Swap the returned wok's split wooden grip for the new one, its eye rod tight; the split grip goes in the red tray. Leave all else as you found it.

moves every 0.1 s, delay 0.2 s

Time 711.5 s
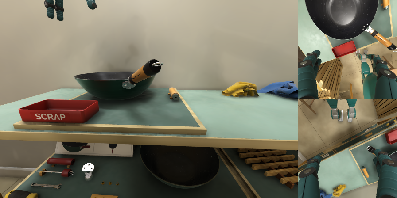C517 R526467295499600501412499547126t500425646i512574647m488574647e591422259 L453466341500600500589500454126t500575645i512426647m488426647e393435306

hold
B498501495
B492504484
B485509468
B478513453
B472516442
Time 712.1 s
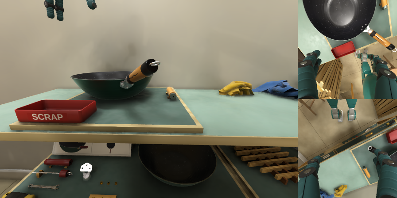C517 R526467294499600500412499548126t500425646i512574647m488574647e591422259 L454466341500600500588500453126t500575645i512426647m488426647e392435306

B469519435
B468520431
B469520432
B471518437
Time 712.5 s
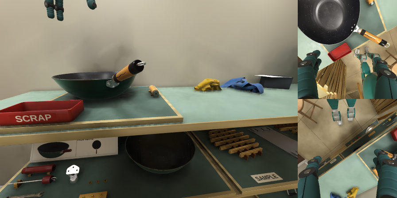C517 R529471287499600501414499551126t500425646i512574647m488574647e593426248 L459470336500600500586500450126t500575645i512426647m488426647e397439304

B475515446
B480511457
B487507472
B495503488
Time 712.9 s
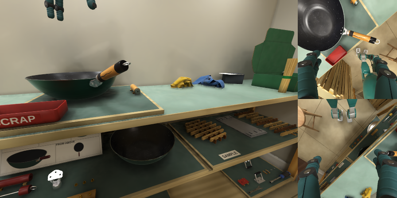C517 R522467289499600501413499549126t500425646i512574647m488574647e587423252 L451467337500600500588500452126t500575645i512426647m488426647e390436304

hold
hold
hold
hold
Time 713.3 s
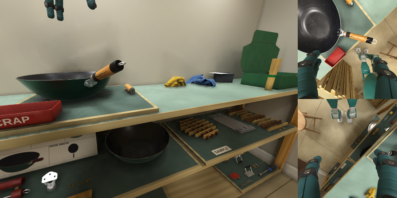C517 R526469291499600501412499547126t500425646i512574647m488574647e591424255 L454468337500600500589500454126t500575645i512426647m488426647e393438302

hold
hold
hold
R499502502502501504500t500507500i500493500m500493500 L500501501499496499500t500492500i500508500m500508500
R497505504504502508500t500512500i500488500m500488500 L500502501498491498500t500488500i500512500m500512500
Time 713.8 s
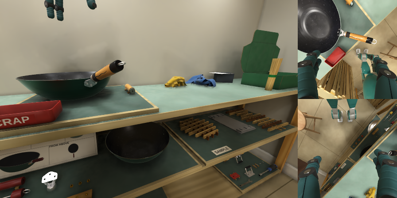C517 R526469290499600501412499547126t500425646i512574647m488574647e591424254 L454468336500600500589500454126t500575645i512426647m488426647e393438302

R494508508506504512500t500511500i500489500m500489500 L500505502497486497500t500489500i500511500m500511500
R491511510507505515500t500509499i500490499m500490499 L500506503497483496500t500491500i500511500m500511500
R490513512508505516500t500507500i500489500m500489500 L499507504497482496500t500493500i500511500m500511500
R489514513508505516500t500506500i500489500m500489500 L500508504497482495500t500494500i500511500m500511500
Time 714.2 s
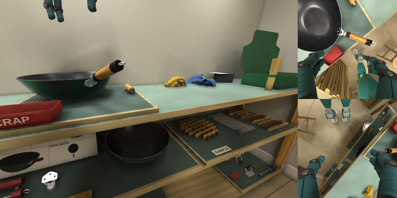C517 R523471293486599508415484550107t500437646i512562647m488562647e598429253 L454470337504600497595496468108t500563646i512438647m488438647e392439301

R489514513508505516500t500506500i500488500m500488500 L500508504496482495500t500494500i500511500m500511500
R489514513508505516500t500507500i500489500m500489500 L499508504496482496500t500494500i500511500m500511500
R489515513508504516500t500507500i500489500m500489500e517521494 L499508504496482496500t500493500i500511500m500511500
R489515513509504516500t500508500i500488500m500488500 L500508504497482495500t500492500i500511500m500511500
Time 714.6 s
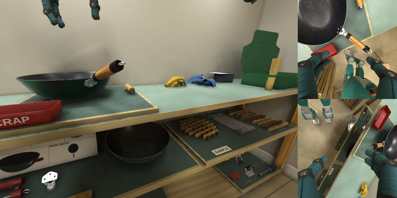C517 R518477299464591521426458553086t500445646i512548647m488548647e605439251 L454473339512599494599488496086t500555646i512452647m488452647e390441300

R489515513508505516500t500509500i500489500m500489500 L500508504497481496500t500491500i500511500m500511500
R489515513508505516500t500509500i500495500m500495500 L500508504496481496500t500491500i500505500m500505500
R489516514508505516500t500509500i500496500m500496500 L500508504496482495500t500491500i500505500m500505500
R489515514508505516500t500510500 L500508504497482495500t500491500
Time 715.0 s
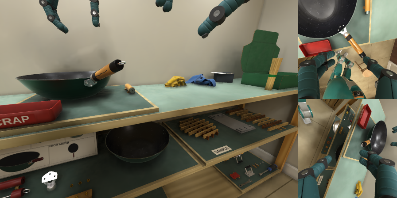C517 R513482304447578533440438551066t500453646i512536647m488536647e610446250 L454476340519598493596483521067t500547646i512463647m488463647e388443299

R488515513509505516500t500504499i500495499m500495499 L500508503497482496500t500497499i500505499m500505499
R487516513509505516500t500516497i500486497m500486497 L500507503496482496500t500484496i500514497m500514497
R486517514508505516500t500504499i500497499m500497499 L500507504496482496500t500497499i500502499m500502499
R483517515508504516500t500500501i500504501m500504501 L500509504497482496500t500499501i500496501m500496501
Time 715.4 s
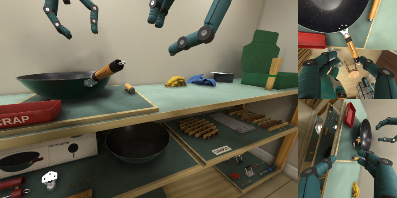C517 R508488310433558546462420546051t500464646i512532647m488532647e614458249 L454479342528596494585478548052t500537646i512468647m488468647e385446296

R478517518507504513500 L502513503497482495500
R476517519505503509500 L505517502497483495500t500501501i500496501m500496501
R480514516503502505500 L508524501497485496500
R487509511500502503500 L511528500498489498500
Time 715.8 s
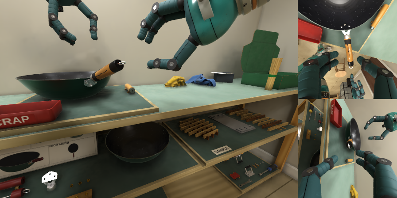C517 R500494317426536556484409538046t500467646i512530647m488530647e611479252 L455483344535594498567476570047t500533646i512469647m488469647e383448293

R494504505490505509500 L510523500499494499500
R498501501479509517500 L506515500
R499501499470513522500 L503508500
R499500499466515526500e489529495
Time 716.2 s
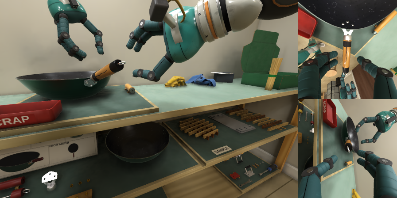C517 R494498322425531558495410543048t500467646i512532647m488532647e605490255 L459494344539592501553477581048t500533646i512468647m488468647e382449292

R499500500465516528500
R499500500464516528500
R499500499464515527500
R499500499464515527500
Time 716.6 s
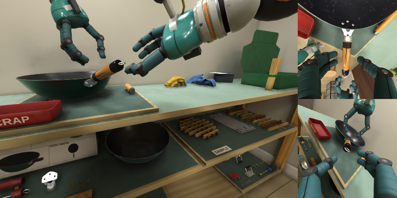C517 R494499322425531558542454578048t500467646i512532647m488532647e598507252 L460496344539592501553477581048t500533646i512468647m488468647e382449292

R499500500464516528500
R499499500465516527500e478525494
R499499500468514524500
R499500500474512520500
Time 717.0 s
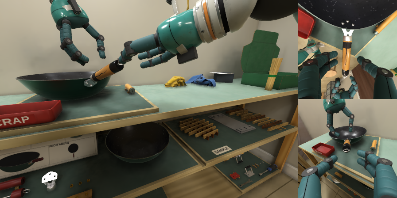C517 R494499322425531558564513576048t500467646i512532647m488532647e591517250 L460496344539592501553477581048t500533646i512468647m488468647e382449292

R499500500485507512500
R500500500495502504500
hold
hold
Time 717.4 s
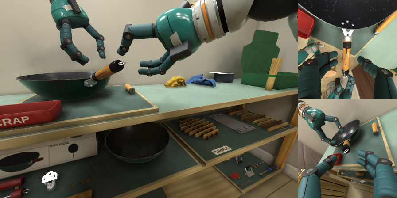C517 R494499322425531558564558551048t500467646i512532647m488532647e583524248 L460496344539592501553477581048t500533646i512468647m488468647e382449292

R496500502 L501504500
R491501505t500505500i500495500m500495500 L502509500t500495500i500505500m500505500
R486503510t500506500 L503515500500501500500
R482505514500501500500t500506500i500495500m500495500 L505519501t500494500i500505500m500505500
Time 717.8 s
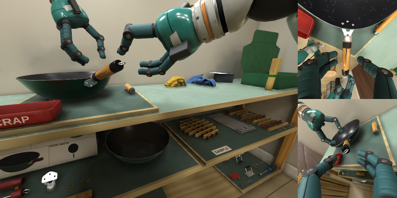C517 R493499323425531558564558551048t500467646i512532647m488532647e581524249 L460497344539592501553476581048t500533646i512468647m488468647e382449292

R481506514t500506500i500495500m500495500 L507520501t500494500i500505500m500505500
R483507513t500506500i500495500m500495500e487497508 L507518500t500494500i500505500m500505500
R487506510t500506500i500495500m500495500 L505514499t500494500i500505500m500505500
R492503506t500506500i500495500m500495500 L504509500t500494500i500505500m500505500
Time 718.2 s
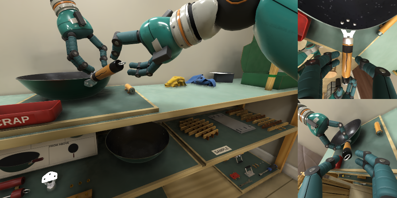C517 R486501328425532559564558551036t500473646i512526647m488526647e576524252 L462504344539592501554477581036t500527646i512474647m488474647e383449294

R496501503t500501500i500495500m500495500 Lt500494500i500505500m500505500
Rt500500499i500495500m500495500 Lt500500499i500505500m500505500
Ri500495500m500495500 Lt500491497i500506498m500506498
Ri500495500m500499500 Lt500476489i500517493m500517493
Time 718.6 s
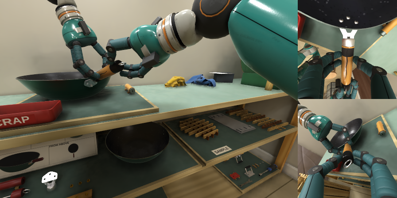C517 R482502331425531558564558551025t500479646i512520647m488521647e573523254 L464509344539592501554476581025t500521646i512479647m488479647e384448295

Ri500497500 Lt500464480i500526488m500526488
Rt500515495i500490496m500489496 Lt500462477i500529486m500529486
R500500500502499498500t500528488i500481491m500479491
R500500500513495490500t500525489i500482492m500481492
R501501500524490481500t500527487i500480491m500479491
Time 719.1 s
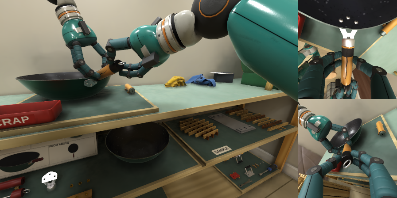C517 R482502331425532559564558551022t500478645i512516647m488517647e573523254 L464509344539592501554476581021t500519645i512481646m488481646e384448295

R502501500533485474500t500530485i500478490m500476490e526474509
R503501501539483470500t500533482i500476488m500474488
R503501501541482468500t500536478i500473486m500471485e527465511
R504502501541482467500t500536479
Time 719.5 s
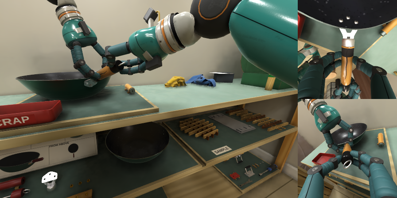C517 R482502331425531559564512576018t500480645i512514646m488516646e582513258 L464509344539592501554476581021t500519645i512481646m488481646e384448295

R504501502541482467500e522460510
R504501501541482467500e519458510
R505501501541482467500e515457509
R505501502541482467500e512458507
